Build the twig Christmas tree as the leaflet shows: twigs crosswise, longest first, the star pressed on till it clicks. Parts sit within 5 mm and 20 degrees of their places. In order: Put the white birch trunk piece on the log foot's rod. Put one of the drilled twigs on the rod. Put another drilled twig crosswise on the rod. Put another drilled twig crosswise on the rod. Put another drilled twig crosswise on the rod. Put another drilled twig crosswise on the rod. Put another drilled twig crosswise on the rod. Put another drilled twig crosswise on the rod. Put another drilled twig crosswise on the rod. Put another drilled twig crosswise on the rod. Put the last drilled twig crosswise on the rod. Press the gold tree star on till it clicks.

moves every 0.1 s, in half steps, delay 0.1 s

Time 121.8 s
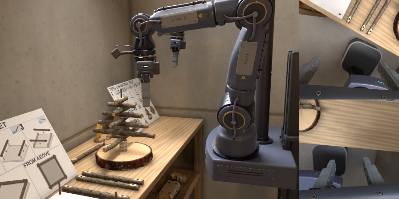C512 R530539636492600502522500598050e613483624 L496551489500600500495500600110e571483469

R551528541498536493500
R541534532498536493500
R533538523498534493500
R521536514497526495500
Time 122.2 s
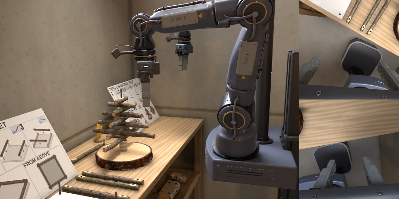C512 R541545645497600501547500588050e618484622 L496551489500600500495500600110e571483469

R511532507499520498500
R504518501499510498500
R502506499
R502500499500500500500
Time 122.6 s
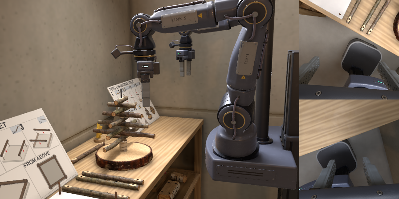C512 R544552647500600500560500580050e617483622 L496551489500600500495500600110e571483469

hold
hold
B501498494
B501495482
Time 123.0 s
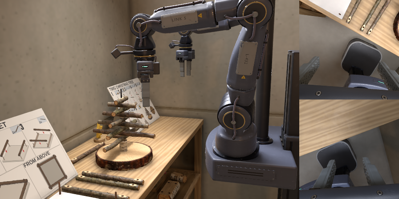C512 R544552647500600500560500580050e617483622 L496551489500600500495500600110e571483469

B502491470
B503488459
B504484448
B504482440
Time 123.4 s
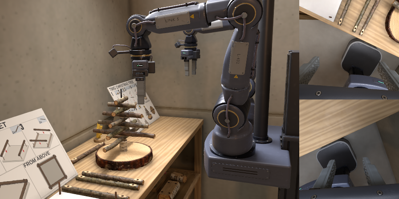C512 R555552656500600500568500574050e627483625 L491551504500600500505500600110e562483478

B504480432
B505479428
B505477425
B505476421
